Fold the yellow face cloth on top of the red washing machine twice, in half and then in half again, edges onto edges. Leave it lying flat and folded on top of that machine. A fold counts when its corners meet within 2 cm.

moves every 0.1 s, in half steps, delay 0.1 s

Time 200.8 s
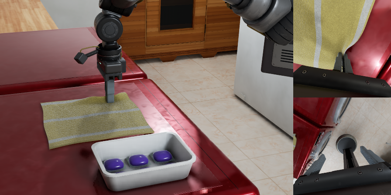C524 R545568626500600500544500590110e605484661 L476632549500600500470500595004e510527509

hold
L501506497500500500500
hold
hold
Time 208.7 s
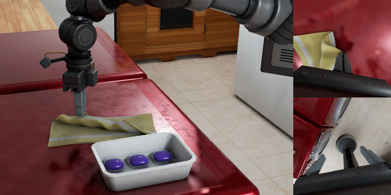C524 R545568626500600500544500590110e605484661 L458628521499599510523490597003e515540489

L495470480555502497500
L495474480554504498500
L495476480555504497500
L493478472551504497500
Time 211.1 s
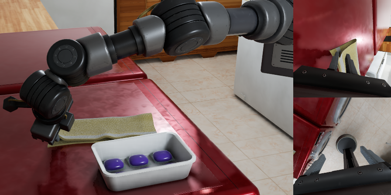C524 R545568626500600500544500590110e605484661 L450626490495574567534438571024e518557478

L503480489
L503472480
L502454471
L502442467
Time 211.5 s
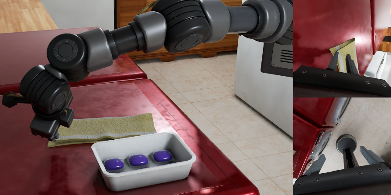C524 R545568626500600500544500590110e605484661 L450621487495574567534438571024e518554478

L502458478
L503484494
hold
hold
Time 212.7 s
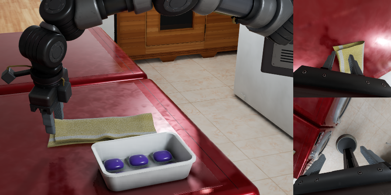C524 R545568626500600500544500590110e605484661 L448622489501597523522477595041e513539492

L499538503
L500526500
L500516500500500500500
L501508502
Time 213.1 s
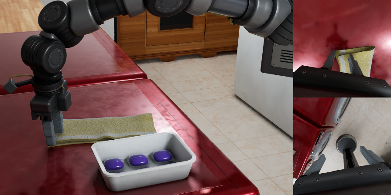C524 R545568625500600500544500590110e605484661 L448631489502599512520487597041e510541496

L501504502500500500494
L499504498502500499500
L499504494503500498490
L499502494504500500500
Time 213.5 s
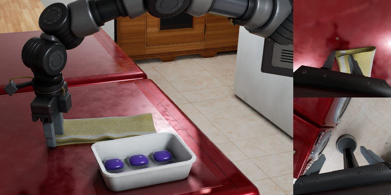C524 R545568626500600500544500590110e605484661 L448631489503599512520487597031e509542496

L499502494504500500500
hold
L501502497502500499500
L501500497
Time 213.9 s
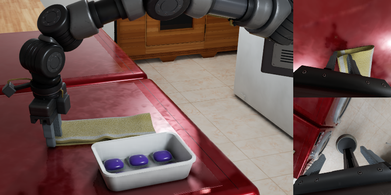C524 R545568626500600500544500590110e605484661 L447631489503599514520485597031e509543496

L501496497500500500509
L501490497498500501500
L500484500496500500513
L500474500496500500500
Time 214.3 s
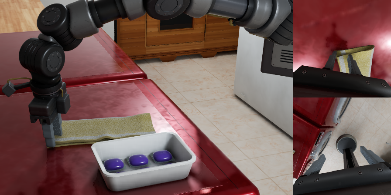C524 R545568626500600500544500590110e605484661 L447630488503599514520486597044e510541496

L501468502
L501478502
L500492500
hold
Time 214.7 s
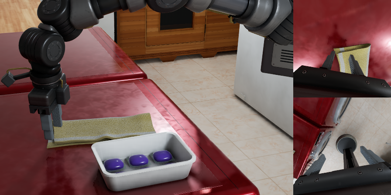C524 R545568626500600500544500590110e605484661 L447625488502599512520488597044e510539497

hold
hold
L503488510498528501506
L506476515497558502513
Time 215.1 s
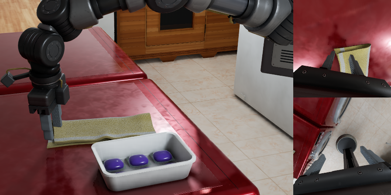C524 R545568626500600500544500590110e605484661 L447625488503599512520488597044e510539497

L506474519498570501500
L506480519498568501511
L506488519498568501500
L505496518499570503504
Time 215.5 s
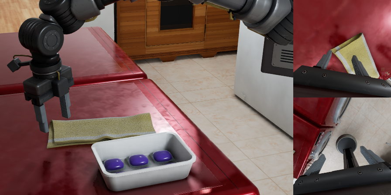C524 R545568626500600500544500590110e605484661 L448621492506599508561489579064e510533502

L505506518498568501500
L505514518498566501500
L505524518498560501500
L505530513498550501500e493506508
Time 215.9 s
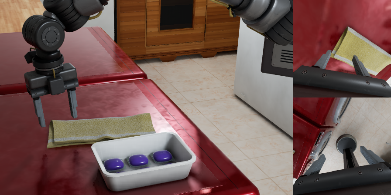C524 R545568626500600500544500590110e605484661 L450622496508600503593491535068e509529509

L502522508500528500500e497508502
hold
hold
L500498500500500500500
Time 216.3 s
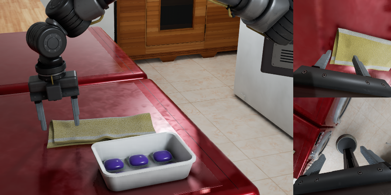C524 R545568626500600500544500590110e605484661 L450626497509600501598491517068e508530509

hold
hold
L502510499
L502526499501498502500
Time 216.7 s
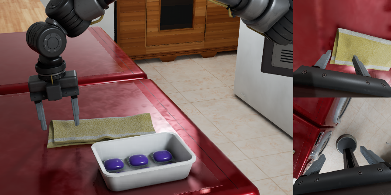C524 R545568626500600500544500590110e605484661 L450626497509600501598491517068e508530509

L502532499
L500526500
L500518500
L503512501
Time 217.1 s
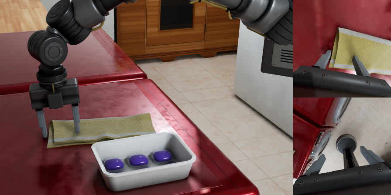C524 R545568626500600500544500590110e605484661 L450631497508600502598492518068e508533508

hold
hold
L503508501499500498490
L505508502501500497500
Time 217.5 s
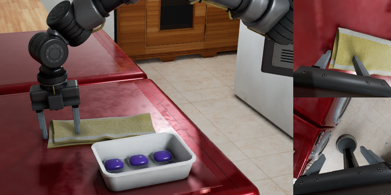C524 R545568626500600500544500590110e605484661 L450632497508600501598492518068e507534508

L508506502503500496490
L510506501502500495490
L509506500500500496490
L509506500500500496490
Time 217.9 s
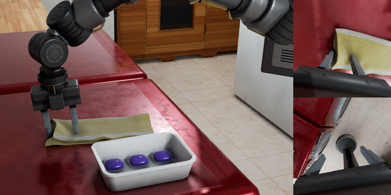C524 R545568626500600500544500590110e605484661 L451632498510599502598489518048e507534509

L512506500500500496490
L509504500501500497490
L509504500502500499490
L506506499500500500490
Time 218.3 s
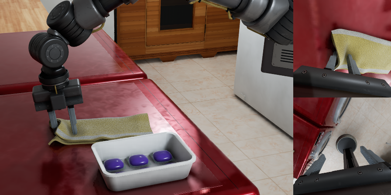C524 R546568626500600500544500590110e605484661 L453632498513599502598487518028e507533508

L509506500500500500490
L509506500500500500490
L509506500500500500490
L506506499500500500493
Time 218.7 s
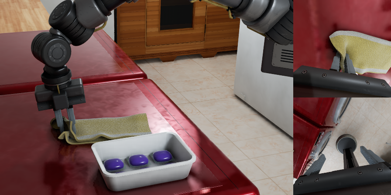C524 R545568626500600500544500590110e605484661 L454631498512599502598487518013e508532508

hold
hold
hold
hold
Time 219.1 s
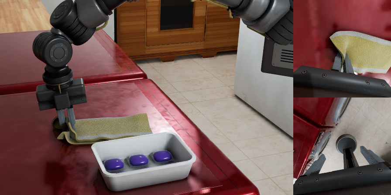C524 R545568626500600500544500590110e605484661 L455631498512599502598487518008e508532508

L508492498501500522500
L513478499502502545500
L522470502503502555500
L523472503504502553500
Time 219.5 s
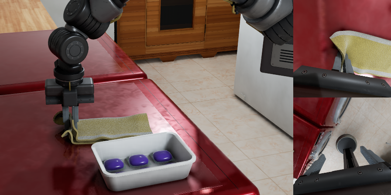C524 R545568626500600500544500590110e605484661 L456629498492600503598507517007e516524500

L515482506504500532500
L502494503502500512500
hold
hold
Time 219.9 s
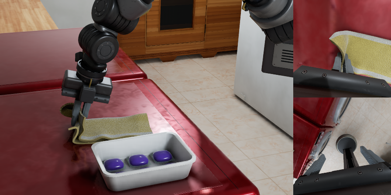C524 R545568626500600500544500590110e605484661 L459626499473596505595526517007e528519487

hold
hold
L503498501
L502498499
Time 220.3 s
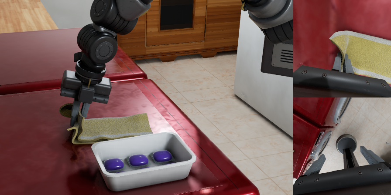C524 R546568626500600500544500590110e605484661 L459626499473596505595526517007e527519487

L502498499
hold
hold
L510490501501502522500
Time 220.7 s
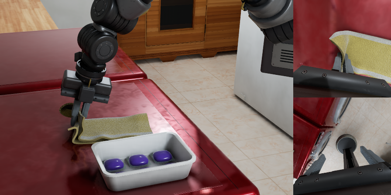C524 R545568626500600500544500590110e605484661 L459625498473596505595526517007e528519487

L516480505503502546500
L527476508506500556500
L533476507509498552500
L547478510515502535500
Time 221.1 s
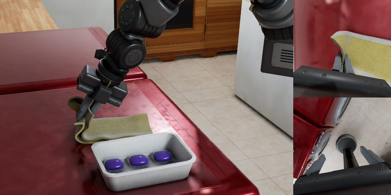C524 R545568625500600500544500590110e605484661 L464621499442581509581556518007e543520471

L558478513522506515500
L565484514525510504500
L570492514524512502500
L569508512516512500500
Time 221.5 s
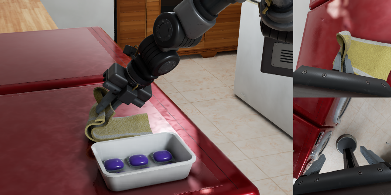C524 R545568626500600500544500590110e605484661 L476618502437574523578558523007e556521464

L562518509507510501500
L539516508502506499500
hold
hold
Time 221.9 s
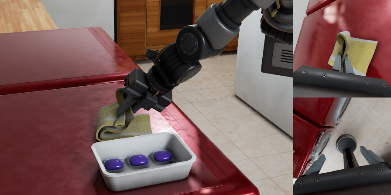C524 R545568625500600500544500590110e605484661 L486620504439573531579557521007e564522460

hold
hold
L502500499
L502502499
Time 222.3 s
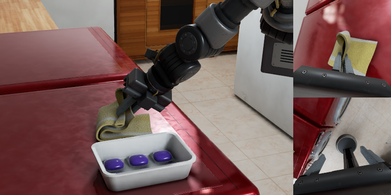C524 R545568626500600500544500590110e605484661 L486620504439573531579557521007e564522460

L510508501
L518516504
L524520505
L523516503501502502513
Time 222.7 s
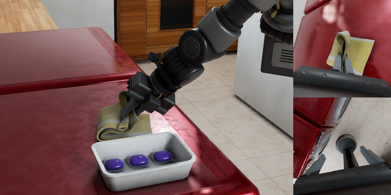C524 R545568626500600500544500590110e605484661 L489623504439573531579557521007e564523459

L513508499
L503498496500500500524
L495490496e498486508
L495486496500500500509
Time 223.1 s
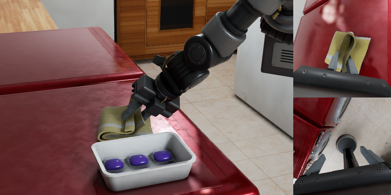C524 R545568626500600500544500590110e605484661 L490624504439573531579557521031e564523459

L503484496
L513482495
L533480493
L548480496
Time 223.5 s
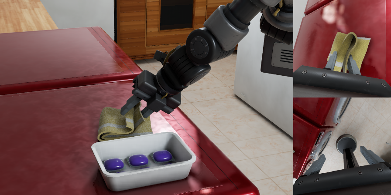C524 R545568626500600500544500590110e605484661 L493620502439573531579557521033e568519460

L559482499
L562486500
L556486501
L546488500
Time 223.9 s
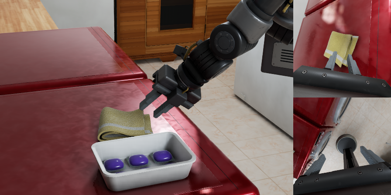C524 R545568626500600500544500590110e605484661 L506617502439573531579558521033e578514461

L527492499
hold
hold
hold
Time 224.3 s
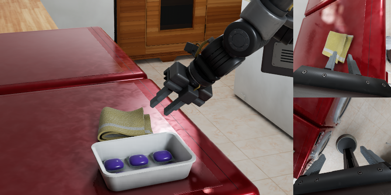C524 R545568626500600500544500590110e605484661 L509616502439573531579558521033e582513462

hold
hold
L499502503
L497502504
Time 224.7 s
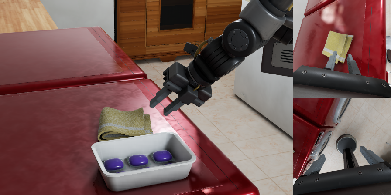C524 R545568626500600500544500590110e605484661 L509616502439573531579557521033e581513462

hold
hold
L500500500
hold
L496500497495492491504
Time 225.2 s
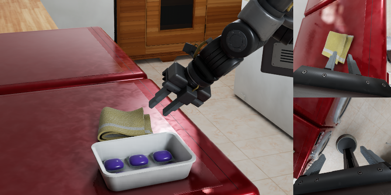C524 R545568626500600500544500590110e605484661 L508616502439573531579557521033e581513462

L483506491486476471500e440452549
L473512488477464455508e404442574
L467516486474458450500e383456581
L466522485473458451500e374480575
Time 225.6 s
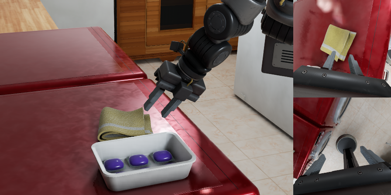C524 R546568625500600500544500590110e605484661 L506618501450585517585545528041e570506470

L471532484476460456500e376508560
L480540488483470466500e399532536
L492538493490484483500e438540505
L499532498
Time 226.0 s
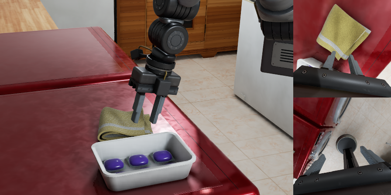C524 R545568626500600500544500590110e605484661 L500624498478597491586523546041e546506482

L502522499
L503514501500500500500
L501508502
L501504502500500500493
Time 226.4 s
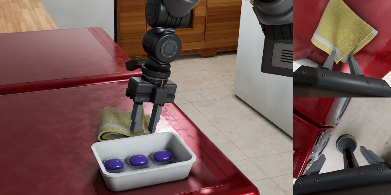C524 R545568626500600500544500590110e605484661 L500629497481598489585522548041e541511481

L504504503497500504500
L506502503497500506490
L506502503496500509495
L506502503494500510490
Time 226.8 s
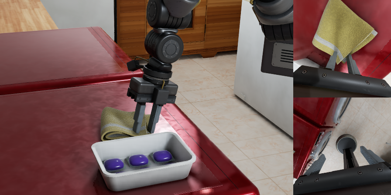C524 R545568626500600500544500590110e605484661 L500629498478597488584525547031e541511481

L506502503494500510500
L506502503494500510503
hold
L503500501
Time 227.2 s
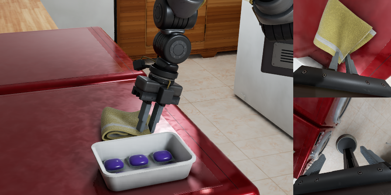C524 R545568626500600500544500590110e605484661 L501629498471594484582533546021e540511482

L501496502
L501492502
L501484502
L504474503500502500509
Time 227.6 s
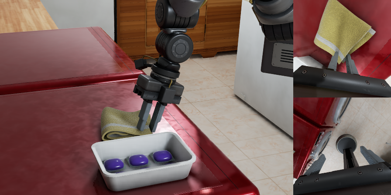C524 R545568626500600500544500590110e605484661 L501629499471594483582534546024e540510482

L509460504e535480492
L509458504e538486486
L505474502
hold
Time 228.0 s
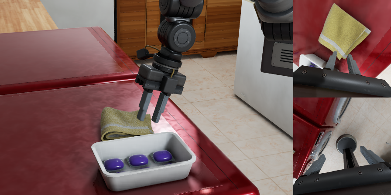C524 R545568626500600500544500590110e605484661 L503621499470594484582534546033e547506481

hold
hold
hold
hold
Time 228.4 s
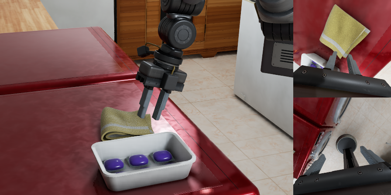C524 R545568626500600500544500590110e605484661 L503621499471594484582534546033e547506481

hold
L501500502
hold
hold
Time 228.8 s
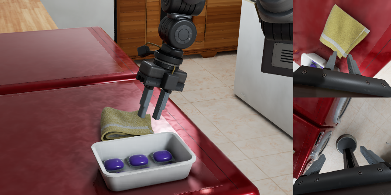C524 R545568626500600500544500590110e605484661 L503621499471594484582534546033e547506481

L500498500
hold
L500500500500500500505
L493512492503506496500
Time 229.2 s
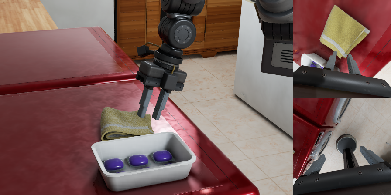C524 R545568626500600500544500590110e605484661 L503620499471594484582534546033e547506481

L488524482505516493500
L488532484505514493500
L495536491
L499528498
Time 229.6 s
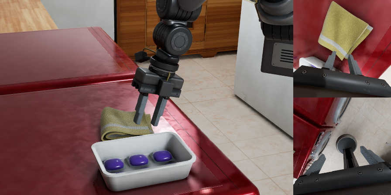C524 R545568626500600500544500590110e605484661 L501625497473596488587529540038e548511476

L501518502
L502510503
L501506502500502500493
L503504501499502503500
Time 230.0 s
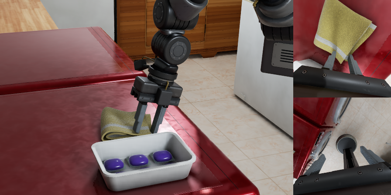C524 R545568626500600500544500590110e605484661 L501629497473596488587529540038e545515474

L503502501497500506490
L505502502495498507497
L505500502496500509497
L506500503495500512500
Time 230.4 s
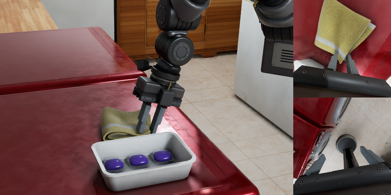C524 R545568626500600500544500590110e605484661 L502629497469594486586534539027e545515474

L506502503493500513500
hold
hold
L500498500
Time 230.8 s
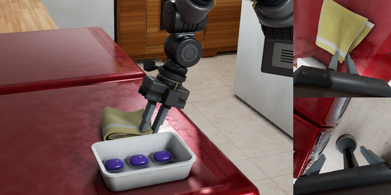C524 R545568626500600500544500590110e605484661 L502629497463591483583541538023e544515475

L500494500
L502486499
L503480501500500500510
L506468503
